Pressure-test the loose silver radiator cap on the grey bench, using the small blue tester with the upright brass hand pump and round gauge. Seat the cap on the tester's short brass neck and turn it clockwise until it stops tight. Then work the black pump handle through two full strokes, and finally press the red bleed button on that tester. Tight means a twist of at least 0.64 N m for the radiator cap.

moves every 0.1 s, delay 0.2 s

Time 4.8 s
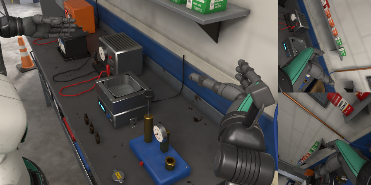C535 R539566365459495591591501541096t515488623i521606624m504606625r487607622l472604602e510636265 L438574461599497485485466407096t515512623i521394624m504394625r487393622l472396602e365648456

hold
R500497500 L500497500e504498501
R499489500e499489499 L499489500e511492503
R499480499e498479498 L499481500e515485504
R500477499e498475498 L500477500e515480503
R501478500e498476498 L500478500e514480502
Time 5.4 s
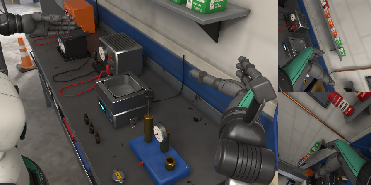C535 R539564365459495591591501541096t515488623i521606624m504606625r487607622l472604602e510634265 L438572461599497485485466407096t515512623i521394624m504394625r487393622l472396602e367647457

R501482501e498479498 L500482500e515484501
R500489500e498487498 L501489500e514491501
R500497500e499496498 Le511497501
hold
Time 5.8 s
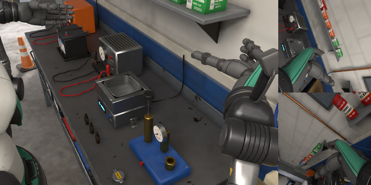C535 R539554365459495591591501541096t515488623i521606624m504606625r487607622l472604602e509624265 L438562461599497485485466407096t515512623i521394624m504394625r487393622l472396602e374638458

hold
hold
hold
hold
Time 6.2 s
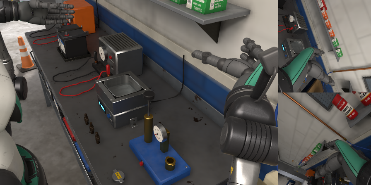C535 R539554365460495591591501541096t515488623i521606624m504606625r487607622l472604602e509623264 L438562461599498485485466407096t515512623i521394624m504394625r487393622l472396602e377638458

Li501500500r500507501l500501500
Li502500500m501500500r500533498l502518507
Lm502500500r502562474l505549500
Li502500500r502556453l507563475
Lr503533451l505546453
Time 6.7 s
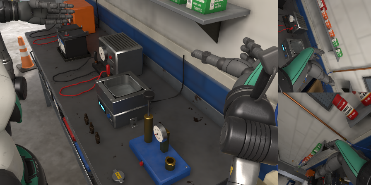C535 R539554365460495591591501541096t515488623i521606624m504606625r487607622l472604602e509623264 L438561461599497485485466407096t515512623i522395624m504394625r487414622l473405607e376638458

Ll503518460
Lr500501490l500501479
Ll501500496
L502501500500500501500t500495501i500508501m500505500r500499496l501499496
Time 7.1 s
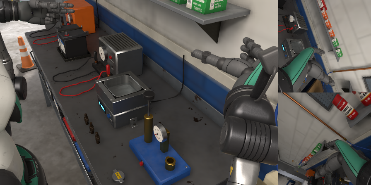C535 R539554365460495591591501541096t515488623i521606624m504606625r487607622l472604602e509623264 L438561461599497485485466407096t515512623i524395624m506394625r490461572l478462567e376638458

L505506500501500503500t500490501i500514501m500511500
L511513501502501505500t500489501i500514501m500512500l500499498
L518522501503501509500t500489500i500504500m500512500
L525531501504501513500t500495500i500503500m500505500
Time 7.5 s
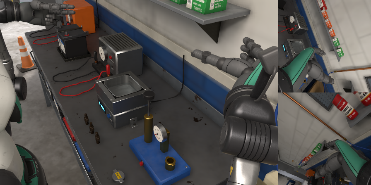C535 R539554365460495591591501541096t515488623i521606624m504606625r487607622l472604602e509623264 L440563461599501485486467407087t515505624i524406626m506401625r490460567l479461559e376638458

L531539501505502517500t500497500i500501500m500501500
L535545501506502519500t500489501i500507500m500505500r500500498l500500499
L535548501507502520500t500497500i500499500m500501500r501500500l501500500
L533549499507502520500t500491500i500502500m500504500r500500499l500500499
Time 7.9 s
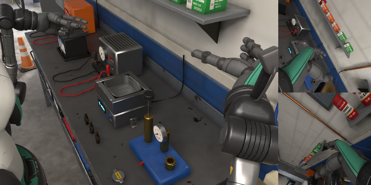C535 R539554365460495591591501541096t515488623i521606624m504606625r487607622l472604602e509623264 L451579462596522483490470405073t515498624i524410626m506408625r490460566l479461560e375641456

L532551498507502520500t500504500i500498500m501499500r500500501l500500501
L530552496508503519500t500504500
L528553494509503518500e488480504
L526552492509502518500m500499500
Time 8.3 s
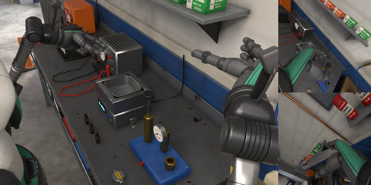C535 R539554365460495591591501541096t515488623i521606624m504606625r487607622l472604602e509623264 L465602461584551484494478403066t515492625i524411626m506411625r490460566l478461559e371639456

R500500500 L522551491509502517500e497470509
L518551490510502516500e511491507
L517553486511503515500e523511504
L515555483512503515500e529523500
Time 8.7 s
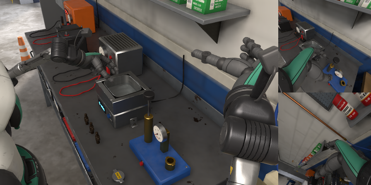C535 R539554365460495591591501541096t515488623i521606624m504606625r487607622l472604602e509623264 L475626458567573489495490401070t515496625i524411626m507410625r490460566l478461560e367629459

L512556480512503515500e529527497
L508556477513504515500
L504556474514504514500
L501555471515505513500
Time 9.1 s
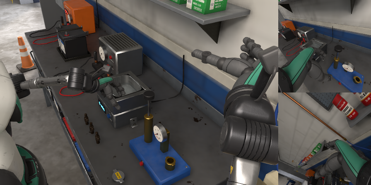C535 R539554365460495591591501541096t515488623i521606624m504606625r487607622l472604602e509623264 L480651451549587501490506401070t515496625i524411626m507410625r490460566l478461560e378636459

L498554469515505513500
L496554469515506514500
L494554468515506514500e518524483
L494554467516506513500e519523481
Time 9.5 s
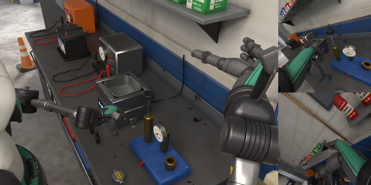C535 R539554365460495591591501541096t515488623i521606624m504606625r487607622l472604602e509623264 L479675439531593518479525405070t515496625i524411626m507410625r490460566l478461560e387649454

L493552466516506513500e520524478
L492550466515505513500
L492543470514504512500e512528470
L493534476512503510500e502527468
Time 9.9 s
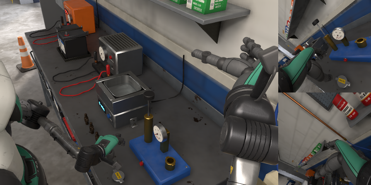C535 R539554365459495591591501541096t515488623i521606624m504606625r487607622l472604602e509623264 L475698426515591538464541416070t515496625i524411626m507410625r490460566l478461560e396659446

L494523483508502507500e496521473
L496513490505501504500e496513482
L498506496
hold
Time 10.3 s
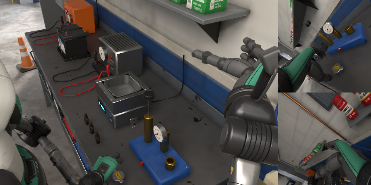C535 R539554365460495591591501541096t515488623i521606624m504606625r487607622l472604602e509623264 L472710417505585552455548425070t515496625i524411626m507410625r490460566l478461560e398670433

hold
L501502504497499501500t500497500i500502500m500503500
L503505508493498503500t500496500i500501500r500500499l501500499e493502499
L504509514487497505500t500485500i499507500m500508499r500500498l501500498e489503497
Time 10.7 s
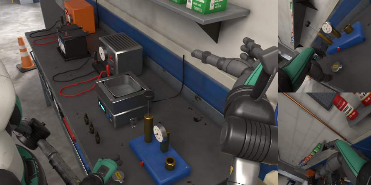C535 R539554365460495591591501541096t515488623i521606624m504606625r487607622l472604602e509623264 L472711416504585553455549425070t515496625i524411626m507410625r490460566l478461560e398672431

L506514519483496507500t499500500i500499500m500501500r500499500l501500500
L506519520480495509500t500490500i500506500m500506500r500500499l500500499
L506523518479494509500t500506500i500499500m500497501r500500501l500500501
L505523513482495507500m500498500
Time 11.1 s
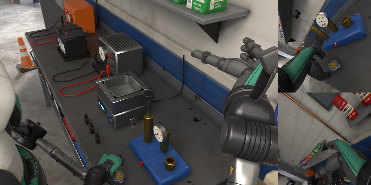C535 R539554365460495591591501541096t515488623i521606624m504606625r487607622l472604602e509623264 L474717422494594534456528415058t515488625i523414626m507415625r490460565l479461559e394672431

L503522507486496506500
L501518503492498504500
L500514501496499501500
L499510500499500500500
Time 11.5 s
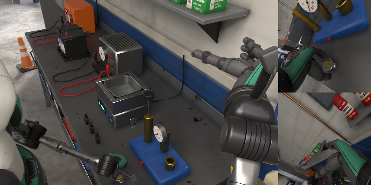C535 R539554365460495591591501541096t515488623i521606624m504606625r487607622l472604602e509623264 L475727426481598510461501408063t515492625i523414626m507414625r490460566l479461559e395672431

L499506500t500499500i500501500m500503500
Lt500493500i501507500m500508500
Lt500490500i501511500m500512500
Lt500490500i501511500m500512500
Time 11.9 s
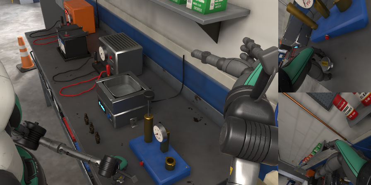C535 R539554365459495591591500541096t515488623i521606624m504606625r487607622l472604602e509623264 L475730426481598508461501408062t515492625i523415626m507415625r490460566l479461559e395673430

Lt500495500i500511500m500509500
Lt500503500i500511500m500499500
Lt500502499i500512499
Lt500495499i500502499m500505498
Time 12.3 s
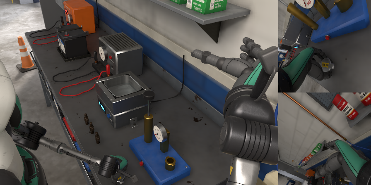C535 R539554365459495591591501541096t515488623i521606624m504606625r487607622l472604602e509623264 L475730427482598509461501408050t515487625i523420626m507423626r490460566l479461559e394673430

Lt501478497i500507499m499512497r500500498l500500498
Lt503465492i499512498m499518495r500500497
Lt503463490i499516497m499518494l501500497
Lt503463490i499518497m500521494r500500497
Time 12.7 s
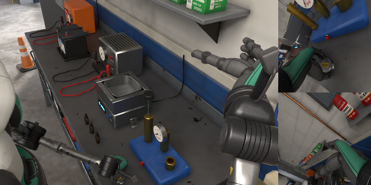C535 R539554365460495591591501541096t515488623i521606624m504606625r487607622l472604602e509623264 L475730426482598509461501408048t515486624i523423625m506423625r490460565l479461559e394673430

Lt502464490i499519496r500500497l501499497
hold
Lr500500497l500500498
L499503499m499521493r500500497l500500498
L499501499
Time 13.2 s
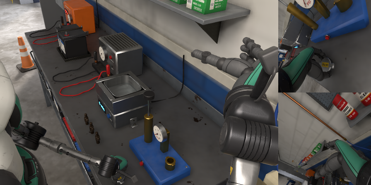C535 R539554365460495591591501541096t515488623i521606624m504606625r487607622l472604602e509623264 L475730426482598509461501408047t516485624i524423625m507423626r490460561l479460555e394673430

L499497499
L501487499i498518497r500499498l500499498
L504475500500501500500
L510466499e511494507
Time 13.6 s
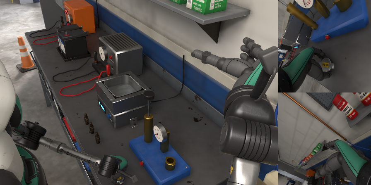C535 R539554365460495591591501541096t515488623i521606624m504606625r487607622l472604602e509623264 L475729426481598508461500408047t516485625i524423625m507423626r490460558l479460553e394673430

L516461499500502500500r499499499l500499499
L525462498500503500500
L533466498500503501500
L540472499500502501500r500498499
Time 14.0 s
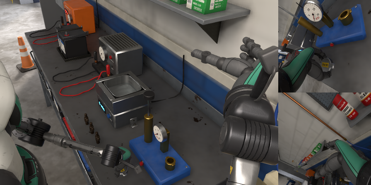C535 R539554365459495591591501541096t515488623i521606624m504606625r487607622l472604602e509623264 L480714426482598509458500409047t516485625i523423626m507423626r490459557l478459551e399671432

L544478500500502500500
L547485500500503499500
L549489501500503499500
L549494504500503500500e539483489
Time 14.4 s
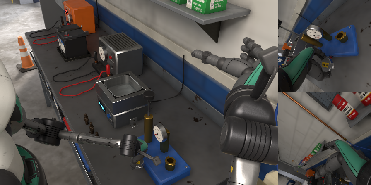C535 R539554365460495591591501541096t515488623i521606624m504606625r487607622l472604602e509623264 L498704425481598509455500411047t516485625i523423626m507423626r490457556l478458551e414668429

L548497506500503499500e537481488
L544500507e532482487
L537501506500501499500
L525502505500501499500
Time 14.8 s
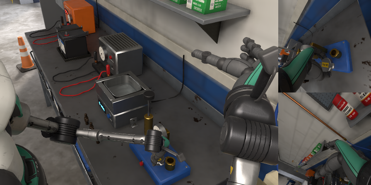C535 R539554365460495591591501541096t515488623i521606624m504606625r487607622l472604602e509623264 L519701427481598510452499412047t516485625i523423626m507423626r490457556l478458551e431661424

L515501503
L506501502
hold
hold
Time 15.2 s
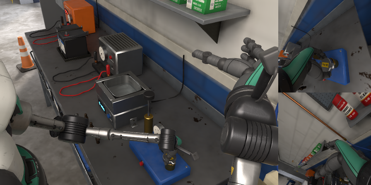C535 R540554365460495591591501541096t515488623i521606624m504606625r487607622l472604602e509623264 L529702429481598510451499413047t516485625i523423626m507423626r490457556l478458551e441655419

L500500500
hold
hold
L501501503
L502502506
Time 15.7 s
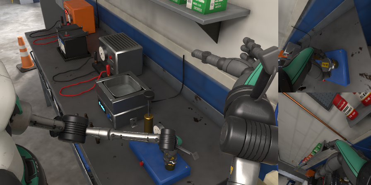C535 R539554365460495591591501541096t515488623i521606624m504606625r487607622l472604602e509623264 L529702429482598510451500413047t516485625i523423626m507423626r490457556l478458551e441655419

L503505507
L502507506
L501509504
L501509502
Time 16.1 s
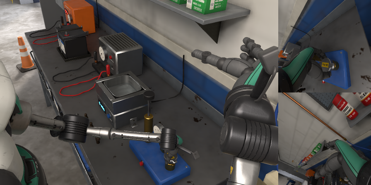C535 R539554365460495591591501541096t515488623i521606624m504606625r487607622l472604602e509623264 L530704432482598510451500413047t516485625i523423626m507423626r490457556l478458551e441655419

L500507500
L500504500500501500500
L500504500500505500500
L500504500500511500500
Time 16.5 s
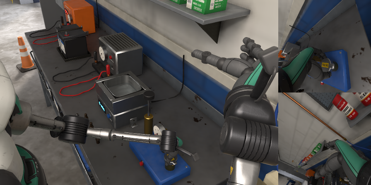C535 R539554365459495591591501541096t515488623i521606624m504606625r487607622l472604602e509623264 L530707432482598510451500413047t515486625i523424626m507424625r490457556l478458551e442655418

L500503500500521500500
L500503500500530500500
L499503500500535500500
L499503500500536500500e476501527
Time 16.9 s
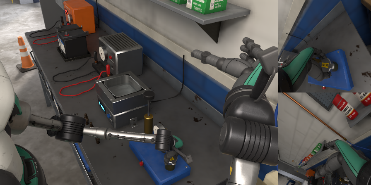C535 R539554365459495591591500541096t515488623i521606624m504606625r487607622l472604602e509623264 L530707432485598514433500426047t515486625i523424625m507424625r490457556l478458551e438657422

L500502500500536500500
L500502500500536500500
L500502500500536500500t501463490i499515497
L500502500500536500500
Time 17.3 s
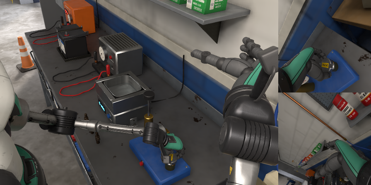C535 R539554365459495591591500541096t515488623i521606624m504606625r487607622l472604602e509623264 L530707432493598520405500470047t516487625i523424625m507425625r490457556l478458551e428658432

L500502500500536499500
L500502500500536499500
L500501500500536500500
L500501500500534500500
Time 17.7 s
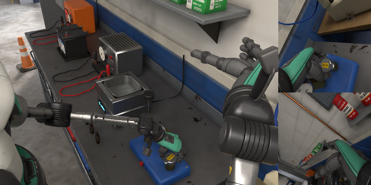C535 R539554365459495591591500541096t515488623i521606624m504606625r487607622l472604602e509623264 L530707432504598521402500521047t515487625i523425625m507425625r490457556l478458551e423655440

L500501500500526499500
L501500500499517499500
L501497501
L501494500500503500500
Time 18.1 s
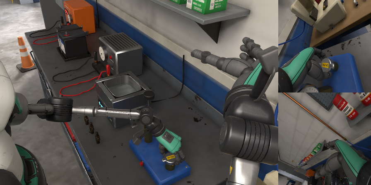C535 R539554365460495591591501541096t515488623i521606624m504606625r487607622l472604602e509623264 L530707432512598517420500560047t516487625i523425625m507425625r490457556l478458551e424651442

L501493500t500462489
hold
hold
hold
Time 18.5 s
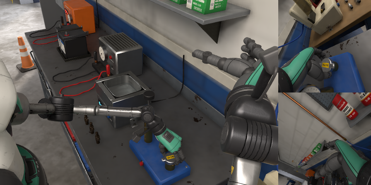C535 R540554365460495591591501541096t515488623i521606624m504606625r487607622l472604602e509623264 L530707432512598516423499563047t516487625i523424626m507425625r490457556l478458551e424650442

Lt499480497i500508499m499510497
Lt500501500i500501500m500501500
L501494500t500501500i500499500m500499500
Lt500501500i499498500m500498500
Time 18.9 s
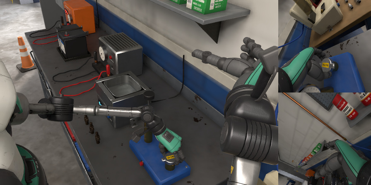C535 R540554365460495591591501541096t515488623i521606624m504606625r487607622l472604602e509623264 L530707432512598516423499563048t517487625i524424626m507424626r490457556l478458551e424650442

L499500499t499500500i500497500m500497500
Lt500501500i500497500m500497500
Lt499504500i500494500m500494500r500501504l500501503
Lt499502500
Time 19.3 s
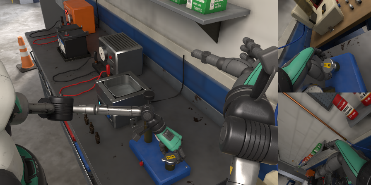C535 R539554365459495591591501541096t515488623i521606624m504606625r487607622l472604602e509623264 L531705432513598516423500563053t516490625i523422626m507422626r490457556l478458551e424650443

Lt499500500r500502507l501502506
Lt499498500l501501503
L499498500r500500504l500500502
L498495500t500498500r500500502l500500502
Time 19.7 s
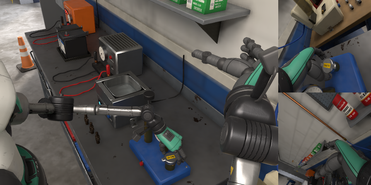C535 R539554365460495591591501541096t515488623i521606624m504606625r487607622l472604602e509623264 L531706432513598516423500564060t515492625i523416626m507417626r490459561l478460555e425650442

L497491501500495500500r500500502
L496489501500487500500m499500500
L497491500500476500500r500500502l500500502
L500495499500466500500r500501501
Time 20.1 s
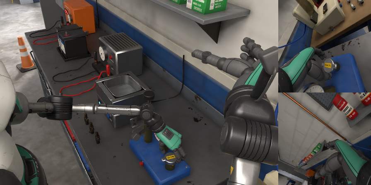C535 R540554365460495591591501541096t515488623i521606624m504606625r487607622l472604602e509623264 L530703432512598517419500559059t515490625i523416626m507417626r490459564l478460558e423650443

L501498499499459500500
L502499499499456500500l501501501
L503499500500456501500
L503500500500456501500e522507478
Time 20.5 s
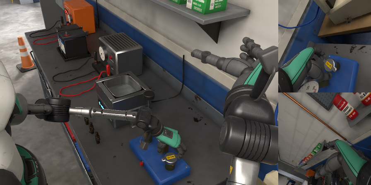C535 R539554365459495591591501541096t515488623i521606624m504606625r487607622l472604602e509623264 L529701432502598520401500511058t515490625i523416626m506417626r490460566l478460559e421652443

L503501499500455501500
L503500500501455501500
L502501500501457501500
L501503500501460501500
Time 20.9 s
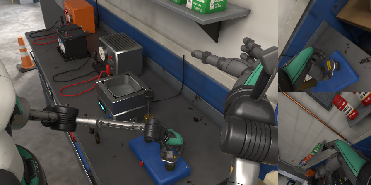C535 R539554365460495591591501541096t515488623i521606624m504606625r487607622l472604602e509623264 L530701432489598516414499448058t515490625i523416626m506417626r490460566l479461560e429655434

L501507499500468501500
L500511499500480501500
L499513500501490501500
L499511500501496500500
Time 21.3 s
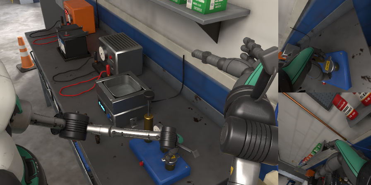C535 R540554365460495591591501541096t515488623i521606624m504606625r487607622l472604602e509623264 L531703432482598509452499412058t515490625i523416626m506417626r490460566l479461560e441654421

L500507500500499500500t500495500i501504500m500506500
Lt500490500i501510500m500511500
Lt500489500i500511500m500512500
Lt500501500i500512500m500502500
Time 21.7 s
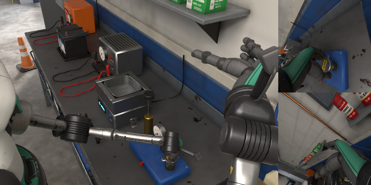C535 R539554365460495591591501541096t515488623i521606624m504606625r487607622l472604602e509623264 L530707432481598509457500410054t515488625i524418626m506420626r490460566l479461560e444653417

Lt500494499i499503499m500504498l500500499
L499500499t501479496i499508498m500510496r500499498l500500498
Lt503465491i498514496m500516494r500500497l501500497
Lt503463490i498517496m500518494r500500497
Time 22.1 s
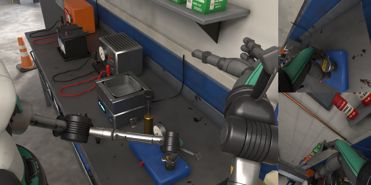C535 R540554365460495591591501541096t515488623i521606624m504606625r487607622l472604602e509623264 L531707432481598509457500410049t515487625i524424626m506423626r490460566l479461559e444653417

L499499499500503500500t503463489i498519496m500520494r500500497l501499497
L499499499500508500500r500500497
L499499499500517500500r500500497l500500498e487505517
L499499499500528500500r500500497l500500498
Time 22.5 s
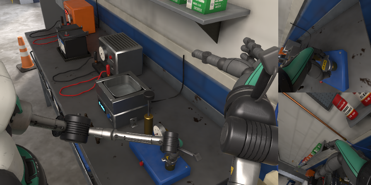C535 R540554365460495591591501541096t515488623i521606624m504606625r487607622l472604602e509623264 L530707432482598509454500411046t516484624i524423625m506423625r490460562l479461556e443653418

L498499500500536500500
L498499500500538499500r500499497l500499498
L498499500500538499500
L498499500500538499500e476495527
